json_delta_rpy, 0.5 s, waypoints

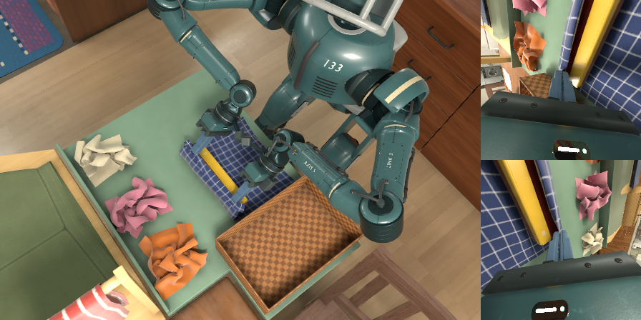R 448 -55 57, 72 0 -69, 69 0 72, 2. L 443 124 57, 72 0 -70, -70 0 -72, 2. Base. Camera 734 437 1212, -28 -31 -91, -79 61 4

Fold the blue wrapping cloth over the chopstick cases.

{"right": {"position": {"x": -2.0, "y": -0.1, "z": -0.4}, "rotation": {"roll": 0.0, "pitch": -1.5, "yaw": 0.0}, "grip": 0.00}, "left": {"position": {"x": -1.4, "y": -0.4, "z": -0.9}, "rotation": {"roll": 0.0, "pitch": -1.0, "yaw": 0.0}, "grip": 0.00}}
